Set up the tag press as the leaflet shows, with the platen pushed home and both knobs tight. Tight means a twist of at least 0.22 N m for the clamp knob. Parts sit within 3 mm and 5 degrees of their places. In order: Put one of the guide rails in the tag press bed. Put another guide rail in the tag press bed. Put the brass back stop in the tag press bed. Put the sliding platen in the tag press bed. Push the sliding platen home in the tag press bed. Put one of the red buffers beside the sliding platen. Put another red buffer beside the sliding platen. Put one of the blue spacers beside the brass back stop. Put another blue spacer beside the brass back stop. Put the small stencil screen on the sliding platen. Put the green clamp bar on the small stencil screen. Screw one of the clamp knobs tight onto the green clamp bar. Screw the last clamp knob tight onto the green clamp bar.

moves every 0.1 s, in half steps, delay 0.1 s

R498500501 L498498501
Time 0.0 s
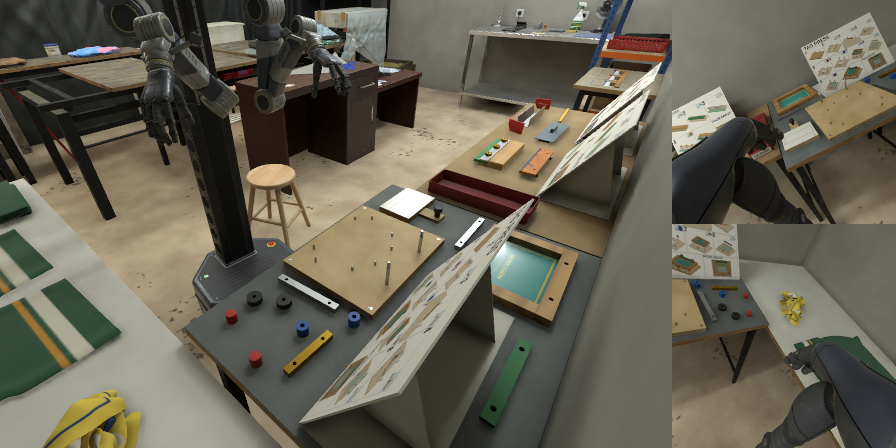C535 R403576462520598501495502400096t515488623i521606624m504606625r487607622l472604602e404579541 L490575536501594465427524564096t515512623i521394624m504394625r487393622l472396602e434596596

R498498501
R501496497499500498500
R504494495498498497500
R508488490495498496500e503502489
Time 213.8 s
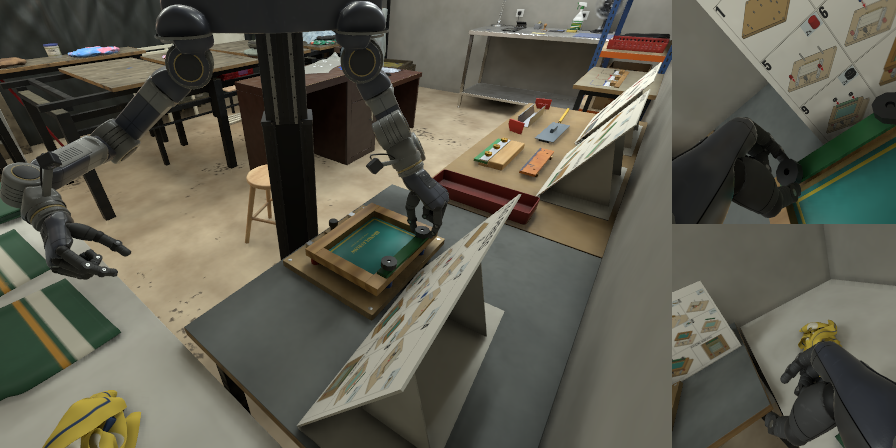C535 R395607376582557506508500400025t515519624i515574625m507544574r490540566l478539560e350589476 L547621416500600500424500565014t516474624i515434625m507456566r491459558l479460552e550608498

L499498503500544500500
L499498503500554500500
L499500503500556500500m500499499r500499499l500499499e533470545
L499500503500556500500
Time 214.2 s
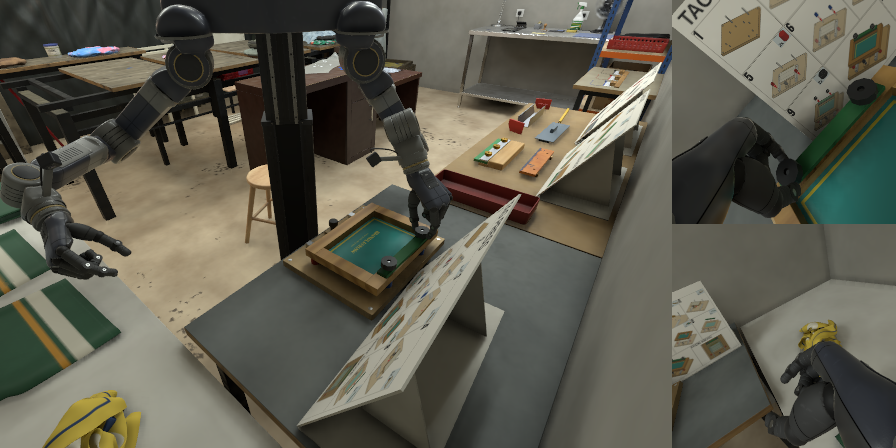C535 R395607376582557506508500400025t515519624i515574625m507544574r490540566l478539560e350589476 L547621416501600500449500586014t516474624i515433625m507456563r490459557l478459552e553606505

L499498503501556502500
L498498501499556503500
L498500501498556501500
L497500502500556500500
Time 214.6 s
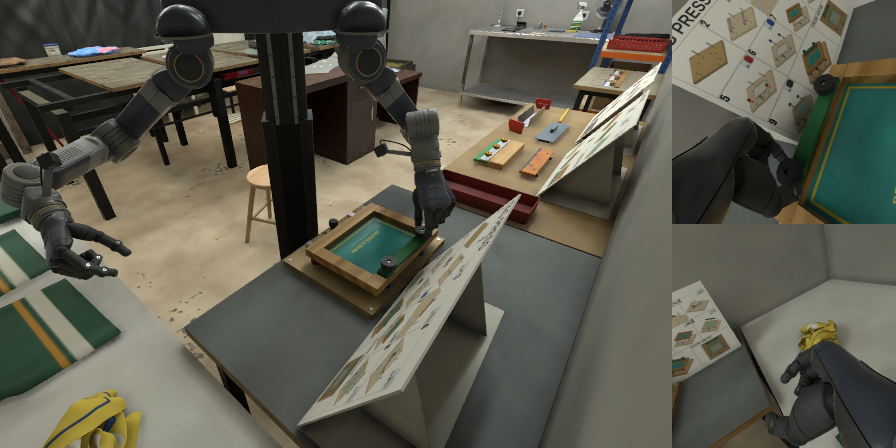C535 R395607376582557506508500400025t515519624i515574625m507544574r490540566l478539560e350589476 L547621416500600500487500599014t517474624i515433625m507455562r490458556l478458551e561598513

L497500502501554502500
L497500502501542502500t498466486r500499499
L495500503498528501500
L495500503500522500500e513484499
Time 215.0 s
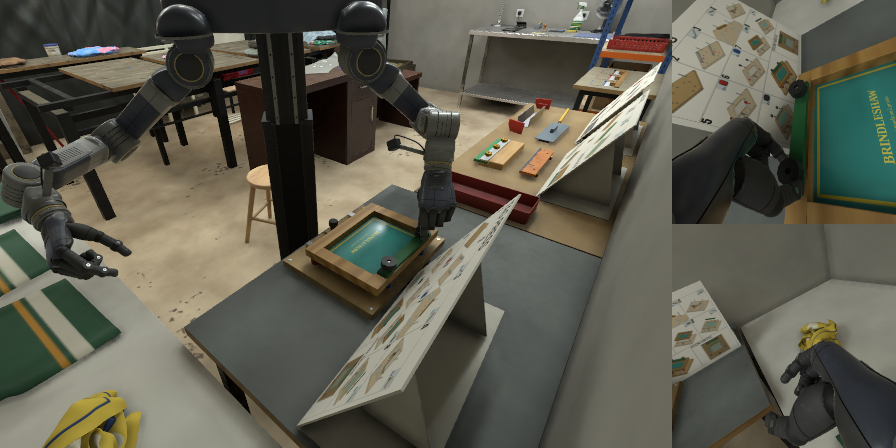C535 R395607376582557506508500400025t515519624i515574625m507544574r490540566l478539560e350589476 L547621416501600500521500598014t520474624i515433625m507455562r490458556l478458551e567591515

L495500503501520502500
L495500503501520502500t495466486
L495500503500522500500
L495500503500522500500
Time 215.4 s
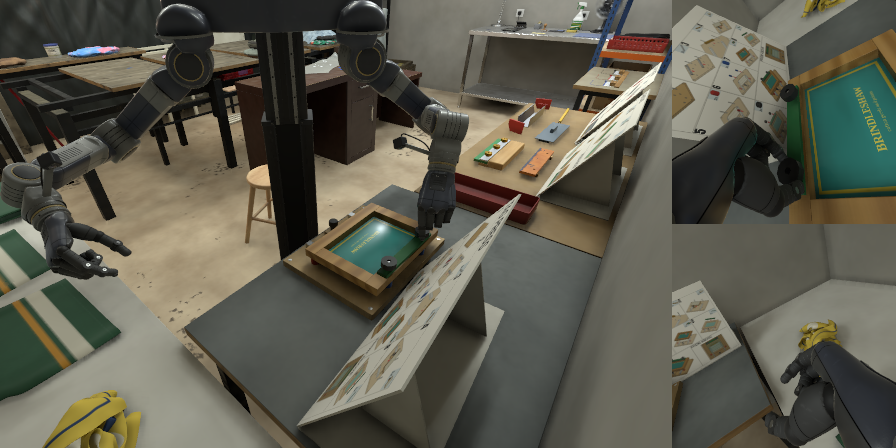C535 R395607376582557506508500400025t515519624i515574625m507544574r490540566l478539560e350588476 L547621416500600500534500594014t520474624i515433625m507455562r490457556l478458551e570588514

L499498503500500500500
Lt493466486i507537483
hold
hold
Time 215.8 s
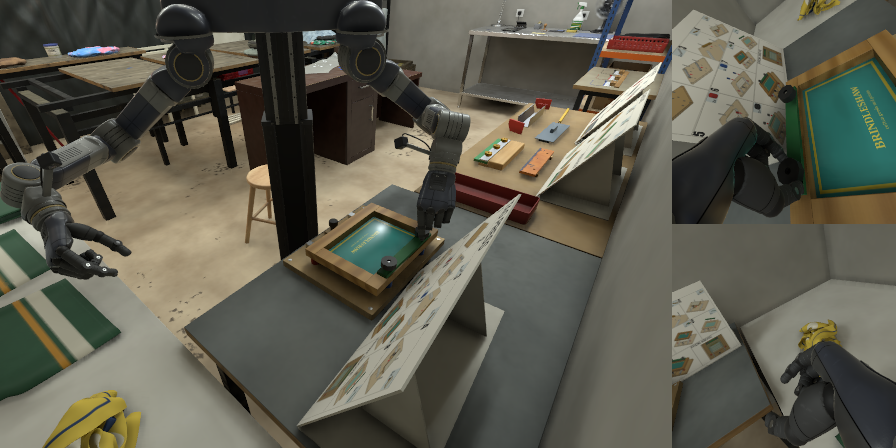C535 R395607376582557506508500400025t515519624i515574625m507544574r490540566l478539560e350588476 L547621416500600500535500594014t519474624i515433625m507455562r490457556l478458551e570588514

hold
Lt498470489i506534485
Lt496485496i503516495
Lt500501500i500499500
Lt500502500i500498500
Lt499503500i500497500
L498498501500500500500t499503500i500497500
Lt498509500i501492500m500501504r500501502l500501501
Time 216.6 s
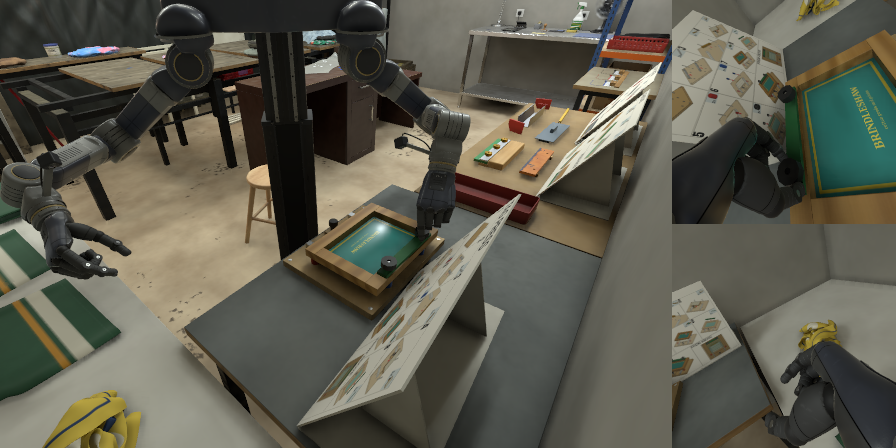C535 R395607376582557506508500400025t515519624i515574625m507544574r490540566l478539560e350588476 L547621416500600500536500593019t520476624i514430626m507455562r490457556l478458551e570588514

Lt497510500i500491500m500502507r500502506l501502506
Lt496507500m500501509r500501505l500501504
Lr500502504l500501503
Lm499499505r500501505l501502503
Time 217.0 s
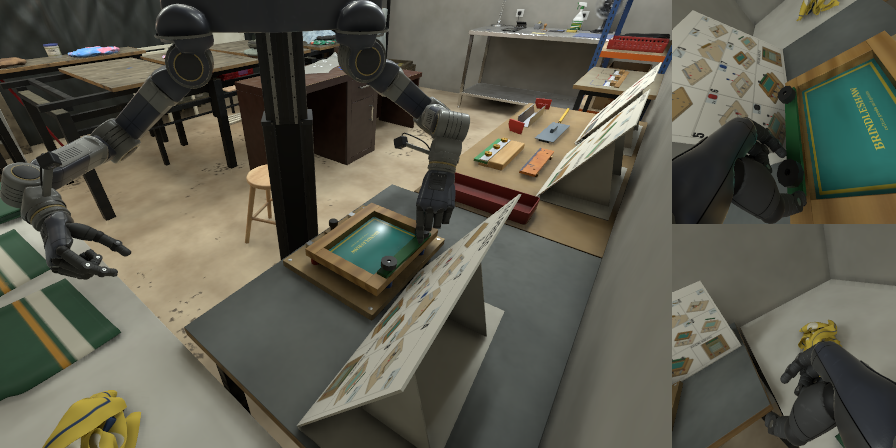C535 R395607376582557506508500400025t515519624i515574625m507544574r490540566l478539560e350588476 L547621416500600500535500594031t517486625i515421626m507457569r490459560l478460555e570588514

Ll501502503
Lr500499503
Lm500500501r500500502l500500501
Lr500500501l500499501
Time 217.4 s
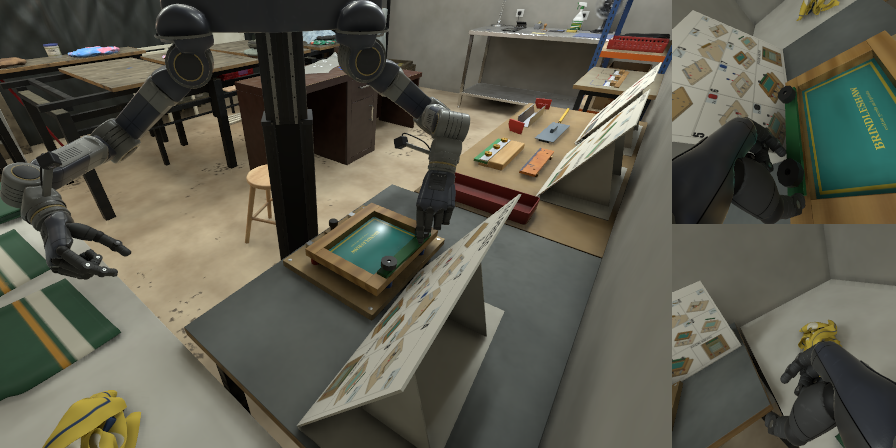C535 R395607376582557506508500400025t515519624i515574625m507544574r490540566l478539560e350588476 L547621416500600500535500594033t515486624i515420626m506456574r490460566l479462558e570588514

hold
Ll500499501
L501498502
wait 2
Lt500501500i501499500
Lt500510500i501490500
L499498503
Li500493500
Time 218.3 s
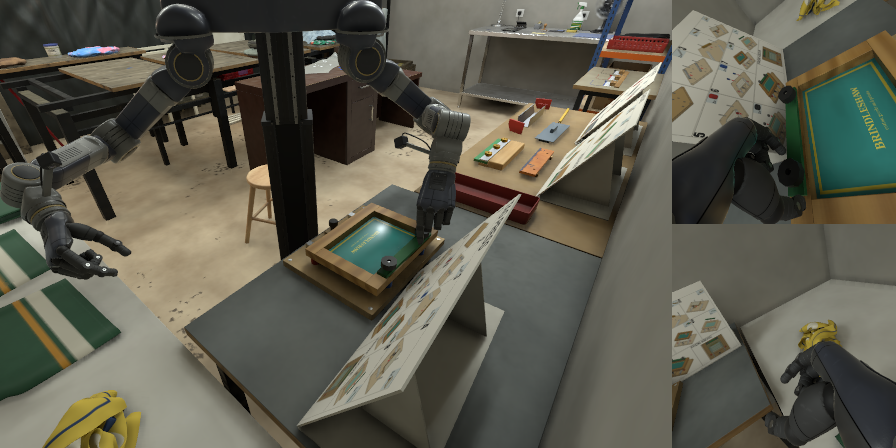C535 R395607376582557506508500400025t515519624i515574625m507544574r490540566l478539560e350588476 L547621416500600500535500594040t515491625i515415626m506456574r490460566l479461559e570588514

hold
hold
L501498502
L501482502
L503462501
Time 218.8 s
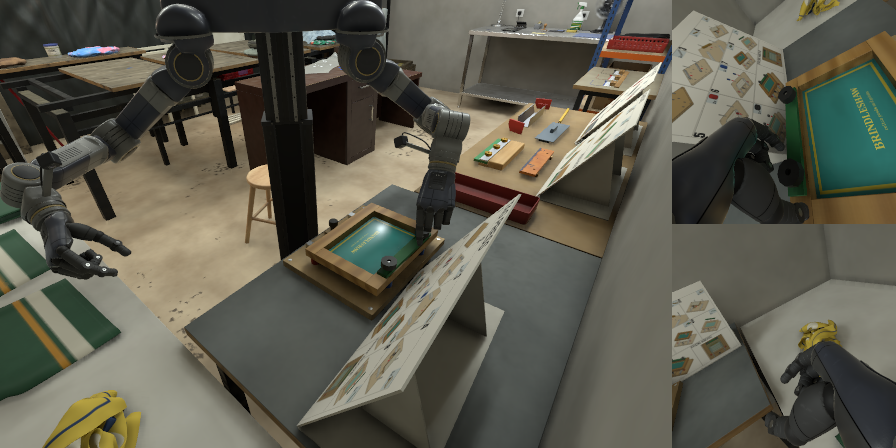C535 R395607376582557506508500400025t515519624i515574625m507544574r490540566l478539560e350588476 L547621416500600500535500594048t515496624i515411626m506456574r490460566l479461559e570588514

L517454494501490506500
L537456484504480514500
L552464477504474518500
L557472474506470520500
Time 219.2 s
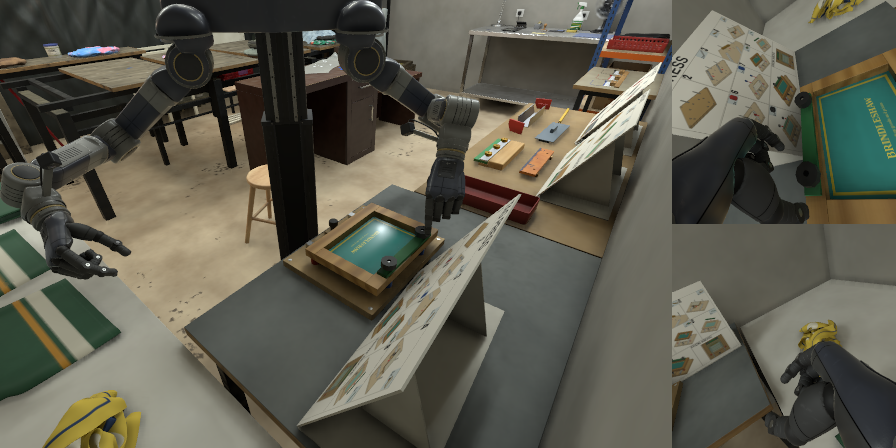C535 R395607376582557506508500400025t515519624i515574625m507544574r490540566l478539560e350588476 L551612414496600501528500596048t515496624i515411626m506456574r490460566l479461559e574584511

L557476474504470521500e514484482
L555476475501470521500e512484485
L556476477500470519500
L556478477500470519500
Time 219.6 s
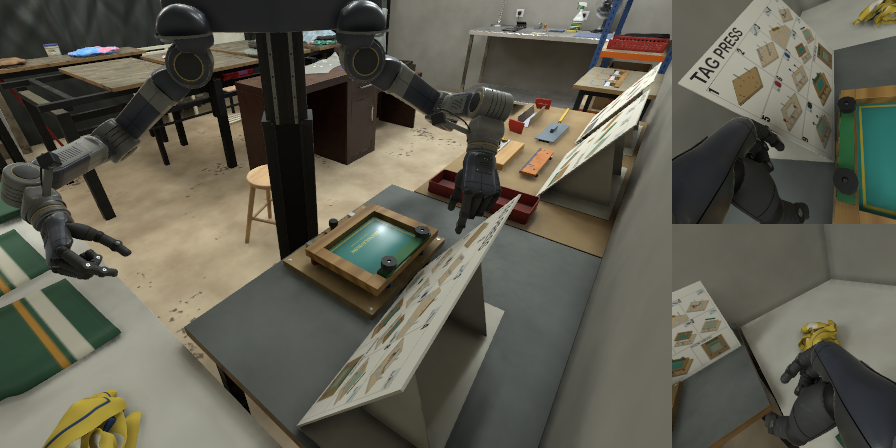C535 R395607376582557506508500400025t515519624i515574625m507544574r490540566l478539560e350588476 L562606408479598501506500600048t515496624i515411626m506456574r490460566l479461559e577581507

L553478476498470520500
L553478479497472518500
L542482483497478514500
L529488489497484511500
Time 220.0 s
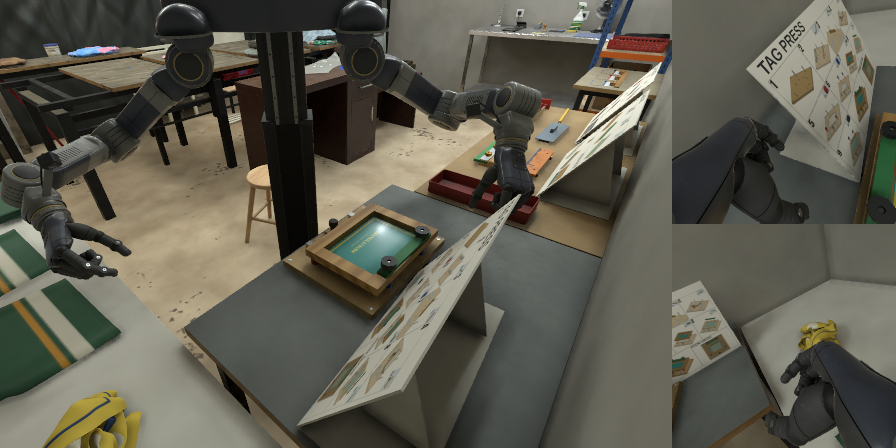C535 R395607376582557506508500400025t515519624i515574625m507544574r490540566l478539560e350588476 L574601403465594495484500599048t515496624i515411626m506456574r490460566l479461559e578580504

L516492495499490506500
L506496499498496501500
L501498502
hold
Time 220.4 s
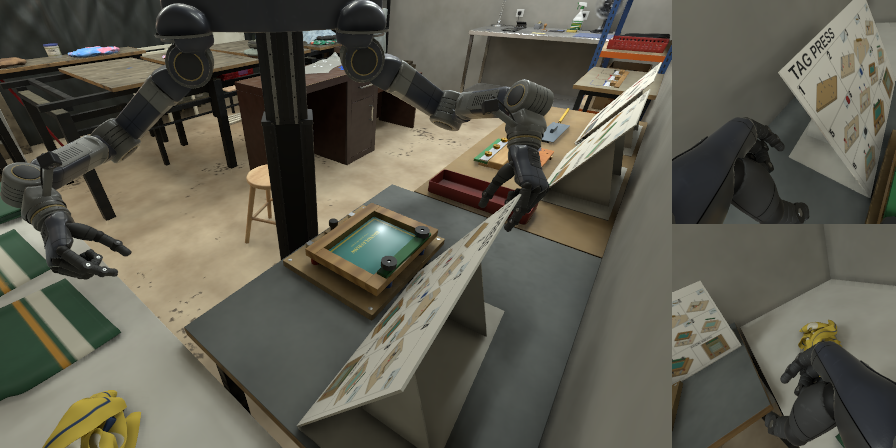C535 R395607376582557506508500400025t515519624i515574625m507544574r490540566l478539560e350588476 L578600400461592491476500597048t515496624i515411626m506456574r490460566l479461559e578580503

hold
hold
hold
hold
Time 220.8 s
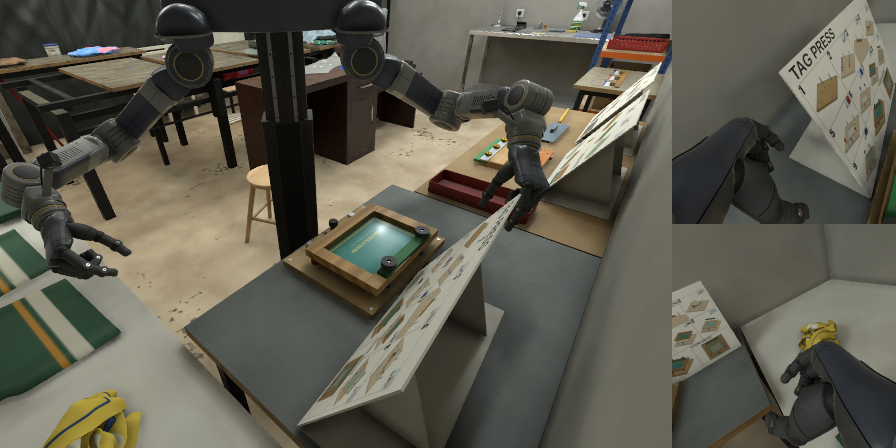C535 R395607376582557506508500400025t515519624i515574625m507544574r490540566l478539560e350588476 L578600401461592490476500597048t515496624i515411626m506456574r490460566l479461559e578580503

hold
hold
hold
hold
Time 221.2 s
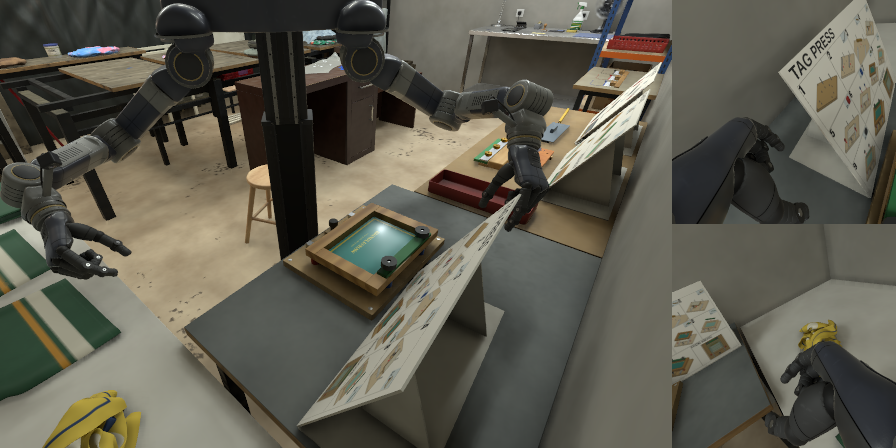C535 R395607376582557506508500400025t515519624i515574625m507544574r490540566l478539560e350588476 L578600401461592490476500597048t515496624i515411626m506456574r490460566l479461559e578580503

done
